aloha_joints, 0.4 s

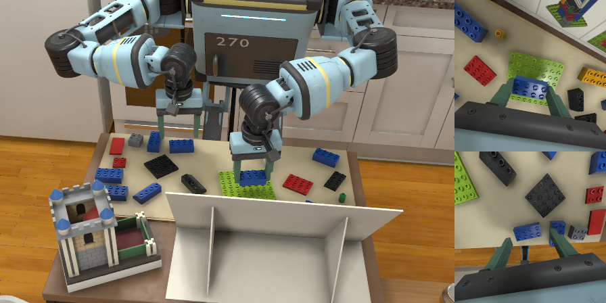R joints 102 43 -74 123 83 -101 68, 414 -170 69, 1 0 -100, 17 -99 1, 76. L joints 126 9 -106 76 102 -79 76, 554 21 67, 0 1 -100, 20 -98 -1, 62. Torso joints 402. Base. Camera 1503 -31 956, -76 -1 -65, -6 100 5
[2.202, 0.165, -1.843, 1.321, 1.787, -1.387, 1.319, 0.57, 1.776, 0.751, -1.284, 2.149, 1.454, -1.765, 1.187, 0.69, 0.402, 0.000, 0.000, 0.000]

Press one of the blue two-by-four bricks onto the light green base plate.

[2.176, 0.136, -1.862, 1.269, 1.772, -1.358, 1.314, 0.48, 1.776, 0.751, -1.284, 2.149, 1.454, -1.764, 1.186, 0.69, 0.402, 0.000, 0.000, 0.000]
